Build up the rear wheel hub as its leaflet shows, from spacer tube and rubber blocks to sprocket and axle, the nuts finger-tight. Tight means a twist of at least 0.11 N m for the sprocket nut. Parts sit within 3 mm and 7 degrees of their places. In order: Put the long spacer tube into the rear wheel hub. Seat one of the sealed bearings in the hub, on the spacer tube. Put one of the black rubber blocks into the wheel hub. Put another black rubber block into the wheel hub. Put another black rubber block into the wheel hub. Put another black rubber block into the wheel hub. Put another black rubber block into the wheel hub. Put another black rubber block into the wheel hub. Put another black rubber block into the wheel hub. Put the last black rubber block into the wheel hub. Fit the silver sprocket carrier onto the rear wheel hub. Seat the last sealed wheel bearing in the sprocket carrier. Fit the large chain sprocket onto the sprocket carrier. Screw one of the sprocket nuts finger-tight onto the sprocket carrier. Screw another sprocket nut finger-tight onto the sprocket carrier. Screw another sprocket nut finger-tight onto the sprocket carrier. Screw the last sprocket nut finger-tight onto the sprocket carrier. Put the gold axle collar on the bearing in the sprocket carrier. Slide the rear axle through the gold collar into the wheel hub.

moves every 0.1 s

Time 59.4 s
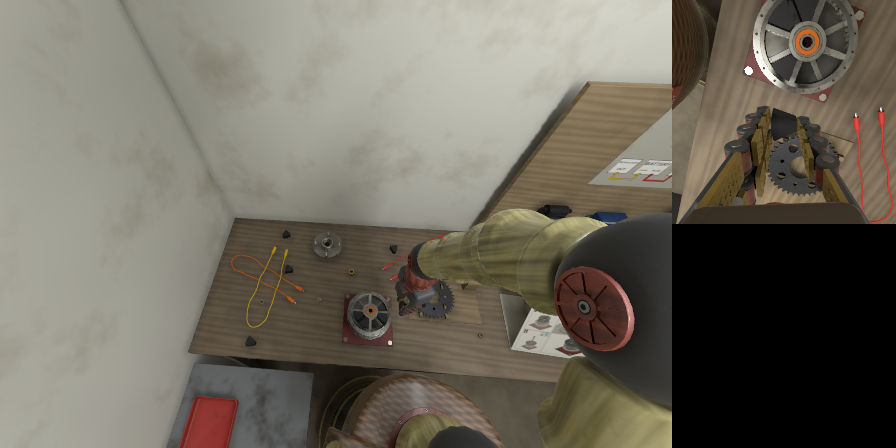C555 R548698317502600501470500595027e549539264

R453517479
R464518484
R479517490
R490514495
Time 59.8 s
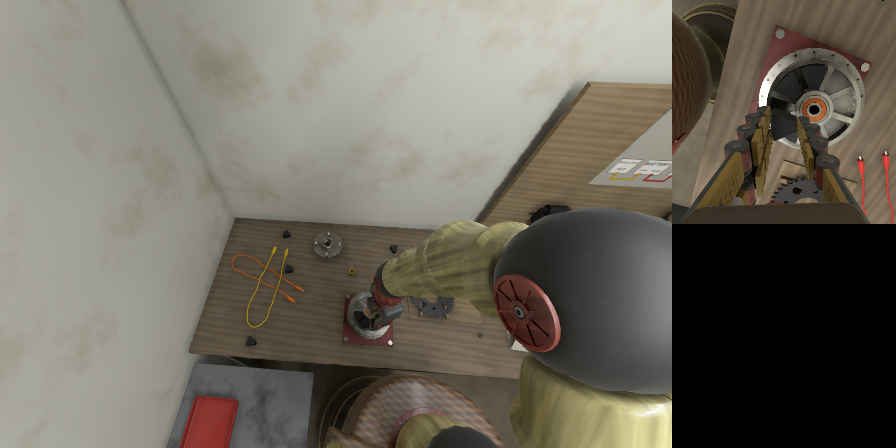C555 R533705311501600500470500595027e542542268

R497507497
hold
hold
hold
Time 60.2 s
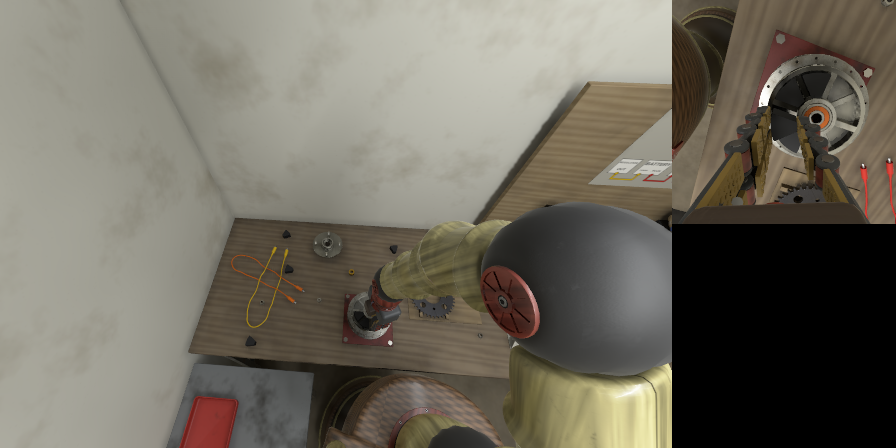C555 R532707310500600500470500595027e541543269

hold
hold
hold
R501499499
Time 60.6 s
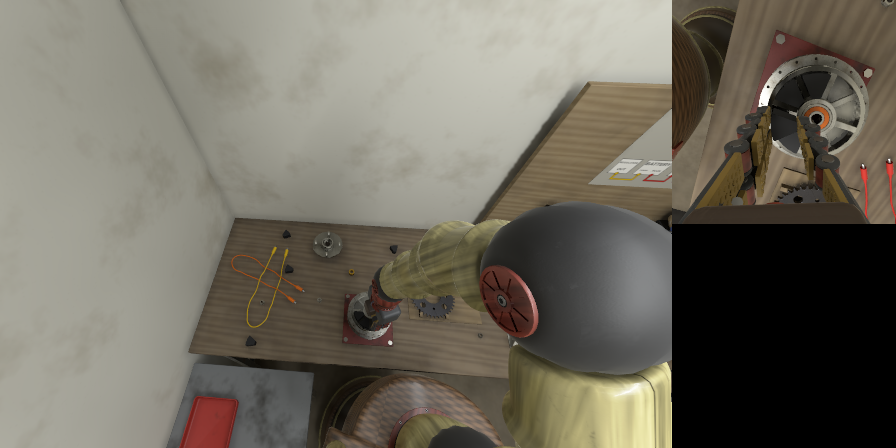C555 R532707310500600500470500595027e541543269

R502499498
R502499498
hold
R501498499
hold
R501499499
